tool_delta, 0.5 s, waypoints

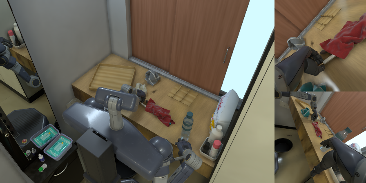R 232 1303 758, -3 98 21, -11 -21 97, 96, tips 15 -12 123, 21 105 125, 4 106 125, -13 107 122, -28 104 102. L 9 1420 1267, 1 100 1, -76 1 -65, 10, tips 15 -33 124, 20 -58 125, 4 -58 125, -13 -57 122, -28 -56 109. Base. Camera 2235, -1 72 70, 100 1 0

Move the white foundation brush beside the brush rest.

R500500500t500500500i500501500m500500500r500500500l500500500 L476500496500500500490t499491497i500505499m500502499r500501500l500500500 B500500500
